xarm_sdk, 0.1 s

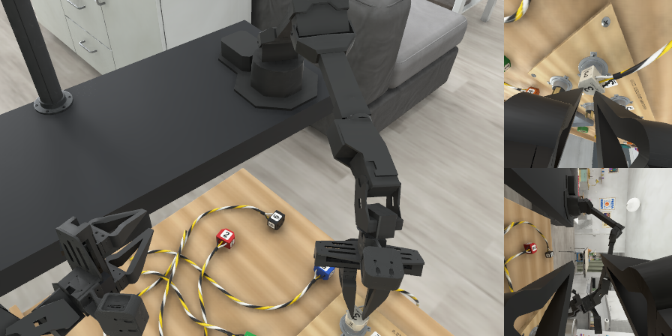R 379 -56 1016, -30 95 -8, -24 0 97, 34. L 620 149 885, 36 -36 -86, 70 72 -1, 14. Camera 770 -185 1539, -53 44 -72, 62 78 1
right.set_servo_cartesian([378.9, -56.3, 1015.9, 94.4, 13.2, -161.7])
right.set_gripper_position(442)
left.set_servo_cartesian([619.8, 149.3, 885.1, -179.5, 30.6, 135.9])
left.set_gripper_position(186)

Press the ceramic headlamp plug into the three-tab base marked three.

right.set_servo_cartesian([378.9, -56.4, 1015.9, 94.5, 13.1, -161.7])
left.set_servo_cartesian([619.8, 149.3, 885.0, -179.5, 30.7, 136.0])
